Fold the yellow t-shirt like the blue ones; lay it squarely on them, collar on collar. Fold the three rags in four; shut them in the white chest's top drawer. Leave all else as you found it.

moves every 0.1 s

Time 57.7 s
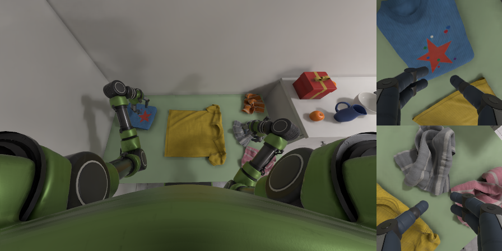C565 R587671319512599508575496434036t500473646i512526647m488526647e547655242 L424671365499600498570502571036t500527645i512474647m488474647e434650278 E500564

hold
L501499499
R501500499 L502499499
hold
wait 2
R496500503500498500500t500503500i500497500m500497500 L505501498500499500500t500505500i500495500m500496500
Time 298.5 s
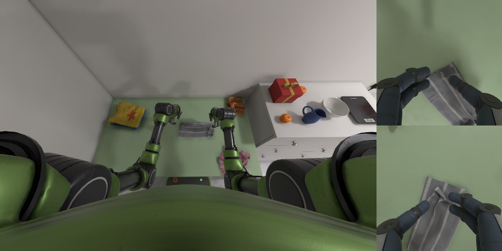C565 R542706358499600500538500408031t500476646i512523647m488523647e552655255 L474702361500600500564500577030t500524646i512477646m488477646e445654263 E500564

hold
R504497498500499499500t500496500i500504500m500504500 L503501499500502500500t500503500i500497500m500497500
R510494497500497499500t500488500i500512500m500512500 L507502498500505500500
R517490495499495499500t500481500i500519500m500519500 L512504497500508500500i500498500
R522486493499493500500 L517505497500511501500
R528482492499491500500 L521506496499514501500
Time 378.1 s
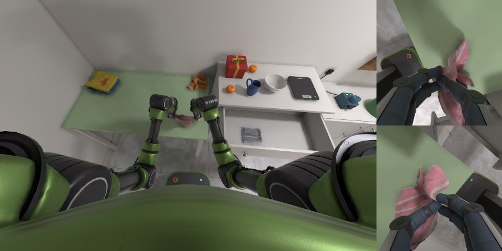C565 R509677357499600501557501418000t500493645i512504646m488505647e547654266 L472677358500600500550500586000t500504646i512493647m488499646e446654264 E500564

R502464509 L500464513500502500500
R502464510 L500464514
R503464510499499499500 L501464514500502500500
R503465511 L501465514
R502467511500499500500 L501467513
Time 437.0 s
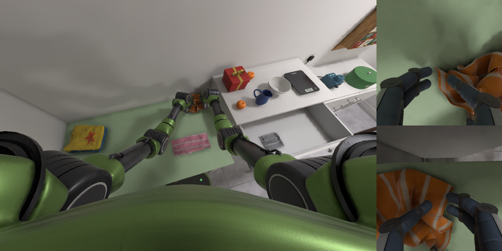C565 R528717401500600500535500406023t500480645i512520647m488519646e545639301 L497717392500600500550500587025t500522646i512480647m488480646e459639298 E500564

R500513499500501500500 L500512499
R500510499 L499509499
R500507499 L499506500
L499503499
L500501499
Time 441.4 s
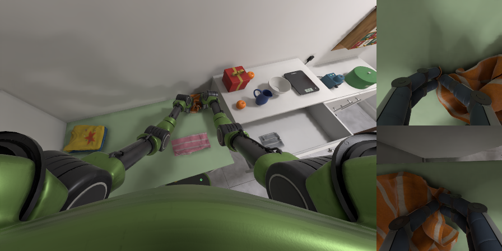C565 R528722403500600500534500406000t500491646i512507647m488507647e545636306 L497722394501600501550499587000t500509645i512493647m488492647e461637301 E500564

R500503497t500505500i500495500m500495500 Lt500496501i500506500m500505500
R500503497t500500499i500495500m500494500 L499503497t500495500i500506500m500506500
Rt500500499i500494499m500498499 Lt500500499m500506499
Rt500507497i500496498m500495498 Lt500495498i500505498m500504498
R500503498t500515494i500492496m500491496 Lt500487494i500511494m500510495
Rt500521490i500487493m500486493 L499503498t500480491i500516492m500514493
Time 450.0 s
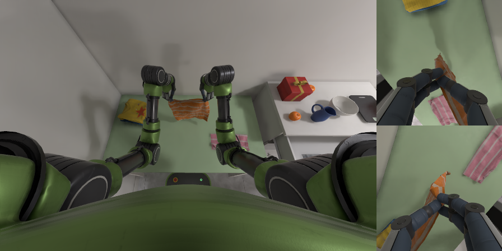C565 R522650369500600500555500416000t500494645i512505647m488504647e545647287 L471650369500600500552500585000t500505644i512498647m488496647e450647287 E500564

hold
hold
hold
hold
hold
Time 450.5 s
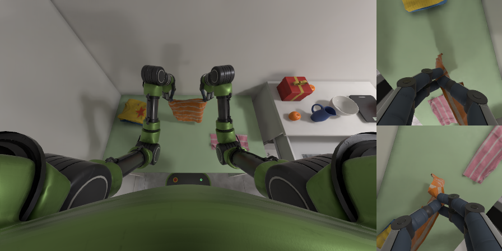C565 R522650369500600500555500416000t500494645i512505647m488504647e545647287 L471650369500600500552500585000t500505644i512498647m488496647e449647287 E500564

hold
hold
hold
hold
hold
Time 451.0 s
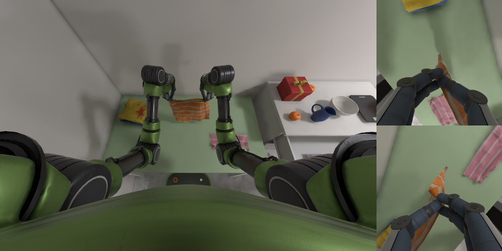C565 R522650369500600500555500416000t500494645i512505647m488504647e545647287 L471650369500600500552500585000t500505644i512498646m488496647e449647287 E500564

hold
R502499499 L498499499
R504499499 L496499499
R505499499 L495499499
R505500499 L495500499
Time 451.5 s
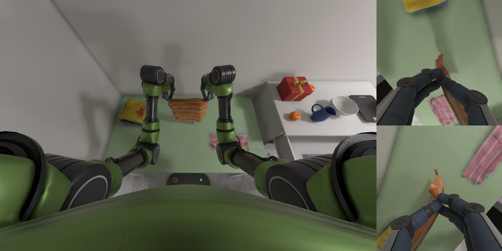C565 R523650369500600500555500416000t500494645i512505647m488504647e545647287 L470650369500600500552500585000t500505645i512498646m488496647e449647287 E500564

R505500499 L494500499
R505499499 L494500499
R500499499 L501499499
hold
hold
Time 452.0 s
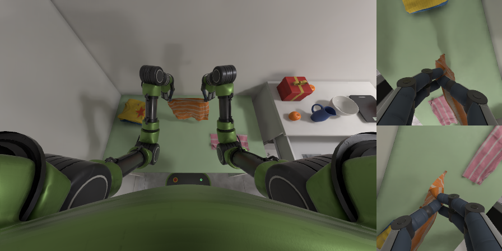C565 R524650370500600500555500416000t500494645i512505647m488504647e545647287 L469650369500600500552500585000t500505644i512498647m488496647e449647287 E500564

hold
hold
hold
hold
hold
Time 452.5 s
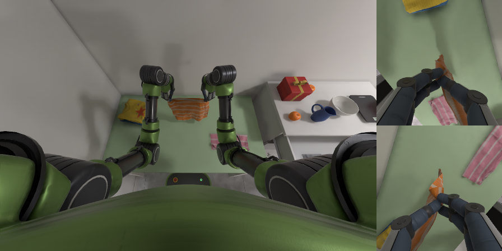C565 R524650370500600500555500416000t500494645i512505647m488504647e545647287 L469650369500600500552500585000t500505644i512498647m488496647e449647287 E500564

hold
hold
hold
hold
hold
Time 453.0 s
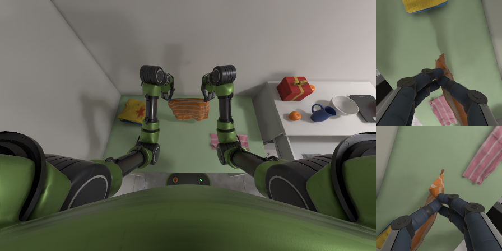C565 R524650370500600500555500416000t500494645i512505647m488504647e545647287 L469650369500600500552500585000t500505644i512498646m488496647e449647287 E500564

hold
hold
hold
hold
hold
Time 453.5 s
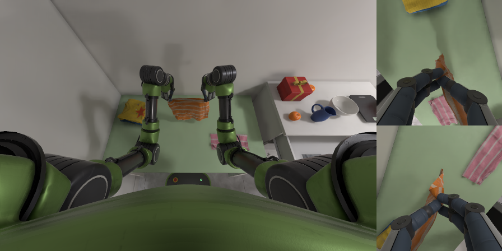C565 R524650370500600500555500416000t500494645i512505647m488504647e545647287 L469650369500600500552500585000t500505644i512498647m488496647e449647287 E500564

hold
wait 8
R499501497 L499500497
R499502495 L499500495
R499505492 L498500492
R499507489500499500500 L498500490500501500500
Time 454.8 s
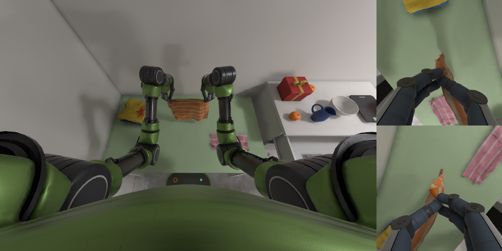C565 R523651368500600500555500416000t500494645i512505647m488504647e545647286 L469650368500600500552500585000t500505645i512498647m488496647e448647286 E500564

R498509487 L498500487
R497510486500499500500 L498500486
R497511485500499500500 L498501486500501500500
R498512485500499500500 L498501486
R498511486500499500500 L498501487500501500500
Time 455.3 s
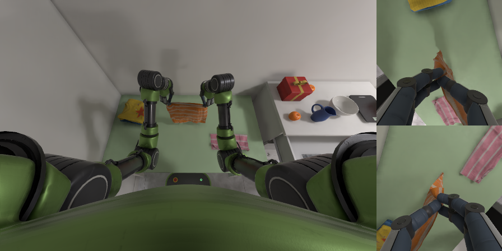C565 R522655363500600500556500417000t500494645i512505647m488504647e546650279 L468650363500600500554500584000t500505645i512498647m488496647e448649282 E500564

R498509488500499500500 L499500488500501500500
R499507490 L499501490
R499505493 L499500493
L499500496
R500501497
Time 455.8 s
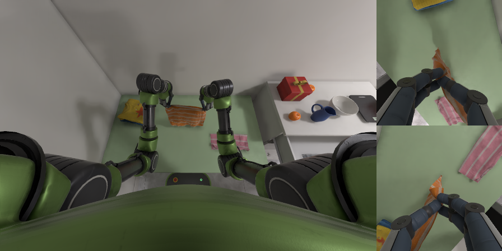C565 R521659359500600500557500418000t500494645i512505647m488504647e547651275 L468651359500600500554500584000t500505644i512498647m488496647e447650279 E500564

hold
hold
L500499498
hold
hold
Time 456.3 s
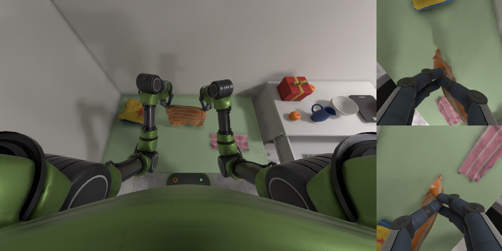C565 R521659359500600500557500418000t500494645i512505647m488504647e547652274 L468651359500600500554500584000t500505645i512498647m488496647e447650279 E500564

hold
hold
hold
R500499475500497500500 L500499475500502500500
R500500451500496500500 L500499449500504500500
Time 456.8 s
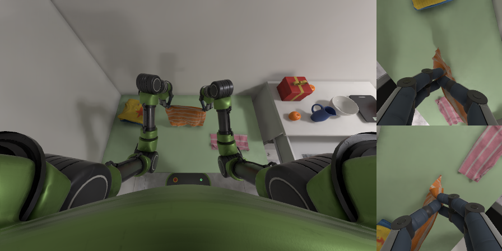C565 R521659357500600500558500418000t500494645i512505647m488504647e547652273 L468651357500600500555500584000t500505645i512498646m488496647e447651277 E500564

R501501428500496500500 L500500427
R501504428 L500505428
R501521476500500500500 L500524479500500500500
R500541536500502500500 L500547542500498500500
R500559583499503500500 L500566591499497500500
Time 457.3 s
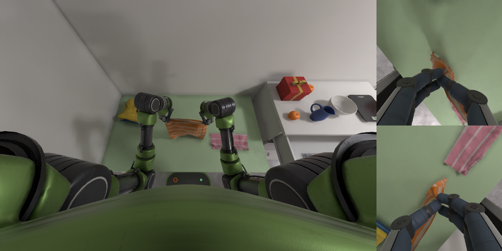C564 R521665343500600501560501420000t500494645i512505647m488504647e550655259 L468658344500600501557499582000t500505644i512498646m488496647e444655263 E500564

R500567601499503500500 L500575610499497500500
R501566597500503500500 L500573605500497500500
R501558583501504500500 L499566592502497500500
R501546564502504500500 L499555573503496500500
R501536548502504500500 L499545557503496500500
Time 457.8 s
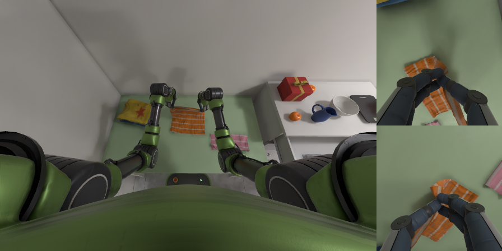C565 R521693379500600498555498417000t500494645i512505647m488504647e546649280 L468689384500600499553501585000t500505644i512498647m488496647e447648284 E500564

R501527535502503500500 L500536544502496500500
R501519526502503500500 L500528535
R500511516 L500518523501498500500
R500505507501502500500 L499508511
R500500501
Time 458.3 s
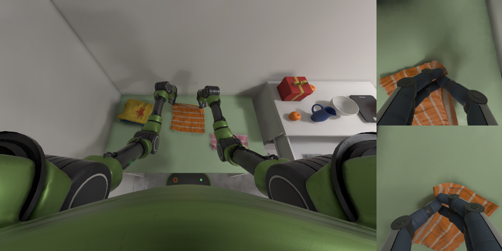C565 R521701391500600499552499415000t500494645i512505647m488504647e545645290 L468701398500600499549501587000t500504644i512498647m488496647e448641297 E500564

hold
hold
hold
hold
hold
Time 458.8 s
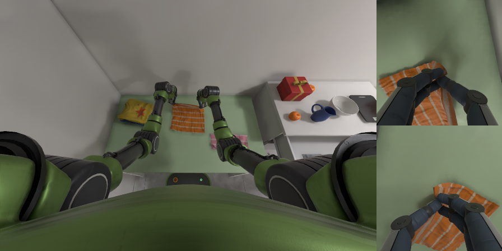C565 R521701391500600500552500414000t500494645i512505647m488504647e545645290 L468701399500600500549500587000t500504644i512498647m488496647e448641298 E500564

hold
hold
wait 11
Lt500483491
hold
L500499498
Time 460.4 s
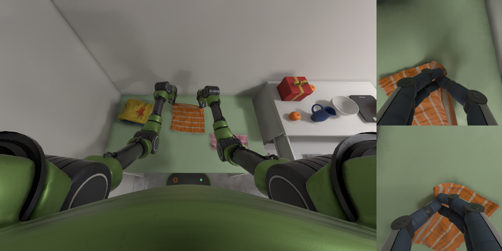C565 R521701391500600500552500414000t500494645i512505647m488504647e545645290 L468701399500600500549500587000t500504644i512498647m488496647e448641297 E500564

R501499496 L500499495
R501500492 L500499490
R501500487 L500498484
R501500484 L500498479
R501501480 L499498475
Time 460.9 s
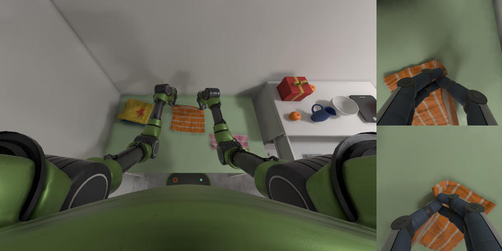C565 R522701387500600500552500414000t500494645i512505647m488504647e546647287 L468701393500600500549500587000t500504644i512498647m488496647e448644293 E500564

R501502478 L499499472
R501504476 L499499471
R500504476 L499499471500501501500
R500504475 L499500471
R500504475 L499502472
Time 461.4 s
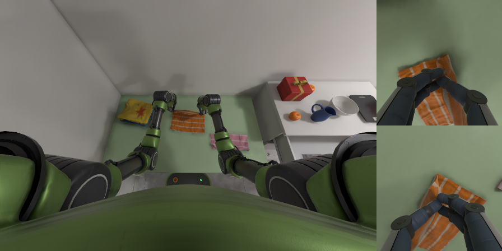C565 R522703377500600500552500414000t500494645i512505647m488504647e547651277 L468700381500600501550500587000t500504644i512498647m488496647e447649281 E500564

R500505474500499500500 L499505471500501500500
R500506474 L499507472
R499508474 L499510472
R499509474 L498512473500501500500
R499510475500499500500 L498514473
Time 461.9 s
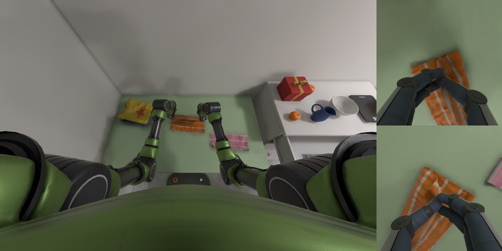C565 R521706366500600500552500415000t500494645i512505647m488504647e549653267 L467705369500600501551500586000t500504644i512498647m488496647e445653269 E500564

R500510475 L498514474
R500511476 L499514475
R500513477500499499500 L499515477
R500515478 L499517477
R500516479500499500500 L499518479
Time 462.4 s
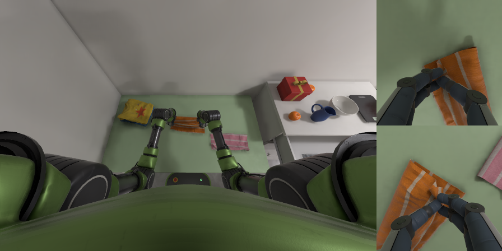C565 R521712356500600500554500416000t500494645i512505647m488504647e550655257 L467712359500600501551500586000t500504644i512498647m488496647e444655259 E500564

R500516480 L499518481
R500514483500499500500 L499516484
R500512487 L500513487
R500509491 L500509491
L500505495
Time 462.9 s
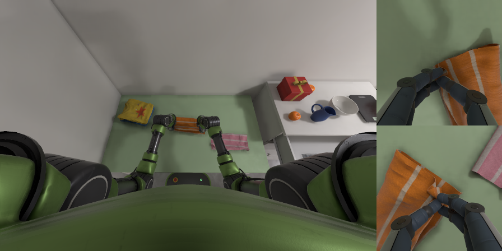C564 R521718350500600500554500416000t500494645i512505647m488504647e552655251 L467718353500600501551500586000t500504644i512498647m488496647e443655253 E500564

hold
hold
hold
R501502499 L500502499
R501505499 L500505498
hold
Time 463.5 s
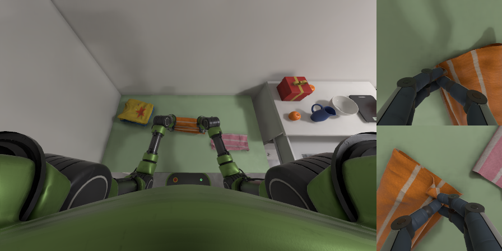C565 R521719350500600500554500416000t500494645i512505647m488504647e552655251 L467719353500600501551500586000t500504644i512498647m488496647e443655252 E500564

R500502499
hold
L499500499
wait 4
Rt500519490m500486493 Lm500514492
Rt500511493i500492495m500492495 Lt500491495i500508495m500508495
Rt500497498i500504498m500505498 Lt500505499i500494498m500495498
Rt500487500i500513500m500514500 Lt500515501i500485499m500486500
Rt500485501i500514501m500516501 Lt500517502i500483500m500484501
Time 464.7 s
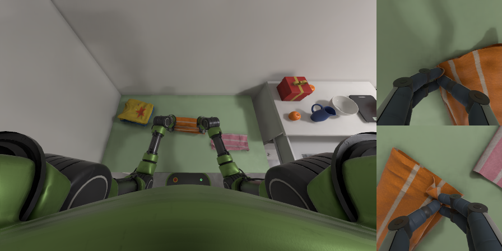C565 R521720349500600500554500416000t500491644i512508645m488508645e552655251 L467720352500600501551500586000t500508644i512493646m488492645e443655252 E500564

Lt500514502i500485501m500487501
Rt500495501m500505501 Lt500506501i500493501m500494501
Ri500502500m500501500 Lt500501500i500498500m500499500
Li500501500
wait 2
R501499497 L499499498
R502499495 L498499496
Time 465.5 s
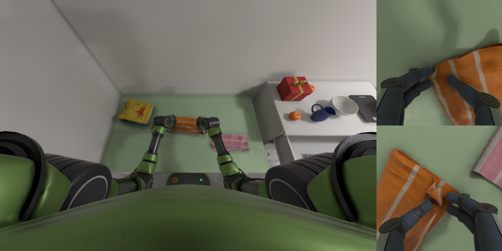C565 R521720349500600500554500416023t500480646i512519647m488519647e552655251 L467720352500600500551500586023t500520645i512481646m488481647e443655252 E500564

R505499491 L497499493
R506499488 L496499490
R508500485 L495498488
R509499483 L494498487
R510498482 L494497486
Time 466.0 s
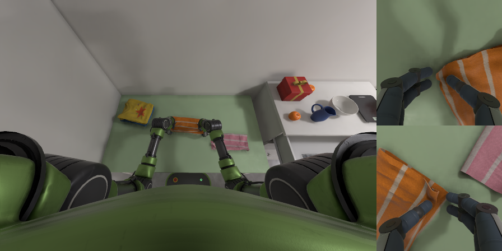C565 R524720345500600500554500416023t500480646i512519647m488519647e553655246 L465720349500600501551500586023t500520645i512481646m488481647e442655248 E500564

R511497482 L495496487
R510496486500499500500 L496495491500502500500
R510494490500497500500 L498493495500504500500
R510492493500496500500 L499491499500505500500
R510490495500495500500 L500490499500506500500
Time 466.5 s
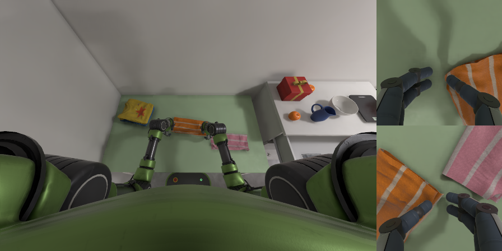C564 R529718339500600500557500418023t500480646i512519647m488519647e554655240 L463717345500600501554500584023t500520645i512481646m488481647e441655245 E500564

R510487496500495500500 L501487500500506500500
R510485496500495500500 L501485500500506500500
R510482496500495500500 L501483501500506500500
R510481496500495500500 L502481502500507500500
R509481497500495500500 L502481503500506500500
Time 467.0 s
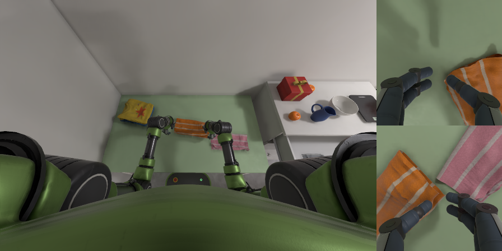C564 R533711337500600501563500422023t500480646i512519647m488519647e554655238 L464711346500600501562500578023t500520645i512481646m488481647e441655246 E500564

R508482498500496500500 L502482503499505500500
R506485499500497500500 L502486503499504500500
R504488499500498500500 L501489502500503500500
L501493501
R501496499500499500500 L500496500500501500500
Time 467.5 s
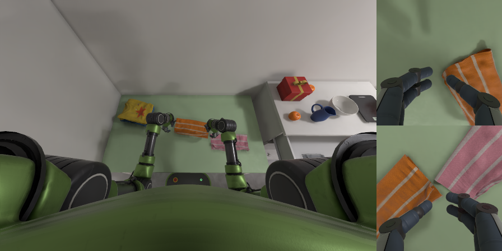C565 R536705337500600501566501425023t500480646i512519647m488519647e553655237 L464705347500600500567500574023t500520645i512481646m488481647e442655248 E500564

hold
hold
hold
R503501499499499499500t500496500i500504500m500504500 L503501500500502500500t500504500i500495500m500496500
R508502498499497499500t500494500i500506500m500506500 L506502501500505500500t500506500i500494500m500494500
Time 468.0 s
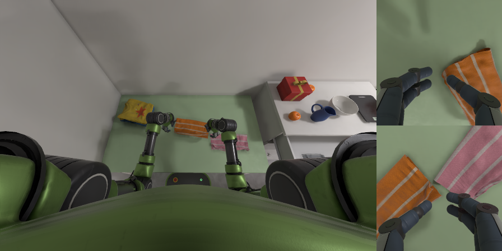C564 R536705337500600500567500426026t500478646i512521647m488520647e553655238 L465705347500600500568500573026t500522645i512479646m488479647e442655249 E500564

R514503497499494498500i500505500 L510503503500508501500
R519503495498492497500 L513504505499511501500
R524504494498491497500 L517505506499514501500
R527504494497490496500 L519505506499516501500
R527504494497489496500 L521505506499517501500
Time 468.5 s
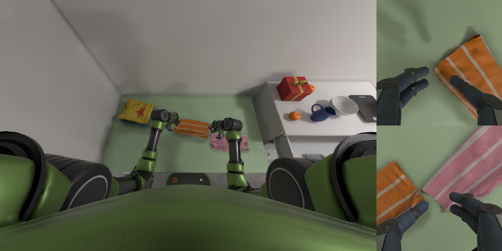C565 R546707335505600497576494436034t500474646i512525647m488525647e552655239 L472707350498600499581502559034t500526645i512475646m488475647e443655254 E500564

R526503494497488496500 L522504506499517501500
R526503493498487497500 L523503506499518501500
R525503493498487499500 L522502506499518500500
R524502492499487500500 L523502505500518500500
R523502492499487500500 L523502505500517500500
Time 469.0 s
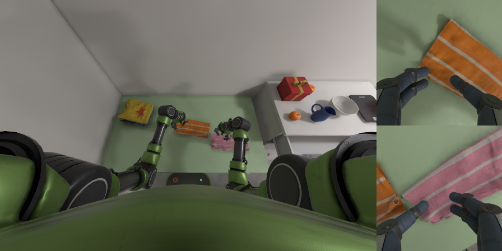C565 R557708332508600496587491452034t500474646i512525647m488525647e551655241 L482709353496600498594504534034t500526645i512475646m488475647e445654263 E500564

R522501492499487500500 L524501505500517500500
R521501492499488500500 L524501504500517499500
R519500493500488501500 L525500504500517498500
R519500492501487502500 L525499502500518498500
R518499492502487503500 L526498502500518498500
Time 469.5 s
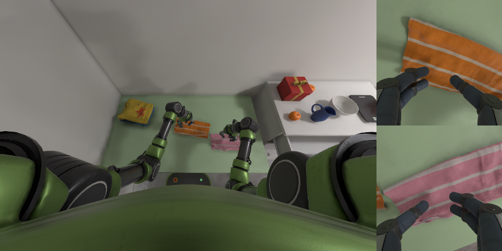C565 R566709329508600497595492469034t500474646i512525647m488525647e550655244 L492709355497600499599503510034t500526645i512475646m488475647e449652271 E500564

R517499492502487504500 L526498502500517498500
R515499493502488504500 L524498501500515498500
R512499493501489503500 L522498501500514498500
R509499494501492502500 L517498500500511498500
R507499496501494501500 L512498500500508498500
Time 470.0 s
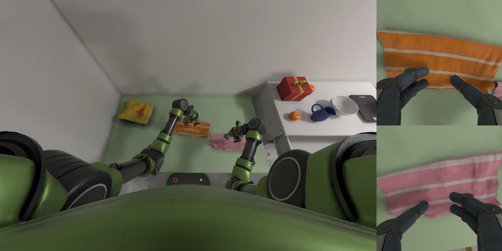C565 R572709326502600501599498487034t500474646i512525647m488525647e550655246 L503709356500600500599500486034t500526645i512475646m488475647e453650278 E500564

L506498499
L502499499
L500500499500501500500
R499499499
hold
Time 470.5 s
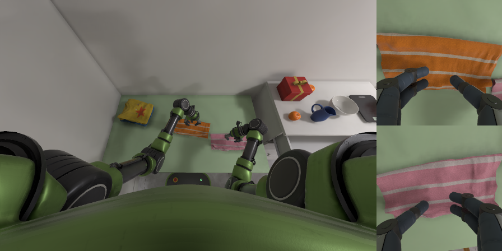C565 R573708326502600501599498489034t500474646i512525647m488525647e551655246 L504708356500600500598500483034t500526645i512475646m488475647e454650279 E500564

hold
hold
L499499499
R499499499 L498499499
hold
hold
R499499499
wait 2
R500504498500499501500 L500504499
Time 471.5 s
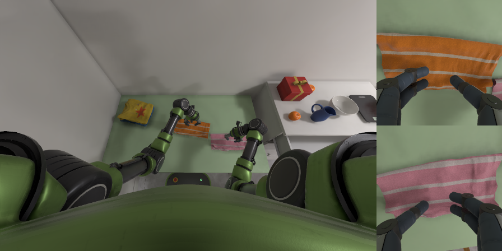C565 R573708326502600501599498489034t500474646i512525647m488525647e551655246 L504708356500600500598500483034t500526645i512475646m488475647e454650279 E500564

R501509498499499501500 L500509500
R501512498499498501500 L500512500
R501513499 L500512500501500500500
R501513499499498501500 L500513500
R500513498 L500513499
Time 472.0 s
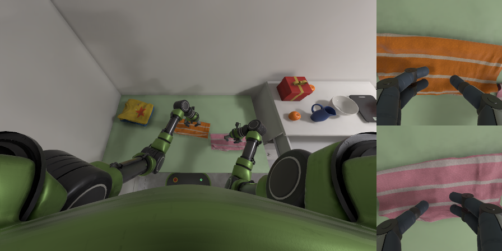C565 R574714326500600500600500491034t500474646i512525647m488525647e551655247 L504713356500600500598500483034t500526645i512475646m488475647e454649279 E500564

R500512498 L500513499
R500512499500499500500 L500513499
R500513499 L499513499
R500512500 L499512499
R499508499500499500500 L499508499
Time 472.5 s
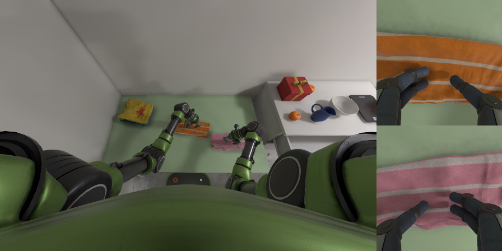C565 R574720325500600499600500492034t500474646i512525647m488525647e552655248 L504720356500600500598500483034t500526645i512475646m488475647e454649280 E500564

hold
R499500499
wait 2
R500500499
R500501499 L500501500
R500502499
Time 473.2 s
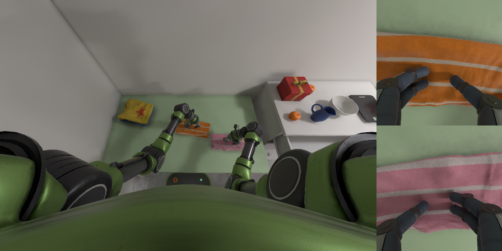C565 R574721325500600499600500493034t500474646i512525647m488525647e552655248 L504721356500600500598500483034t500526645i512475646m488475647e454649280 E500564

R499502499 L500501499
R499502500 L499501499
R499502499
R500503499 L499501499
R500503499
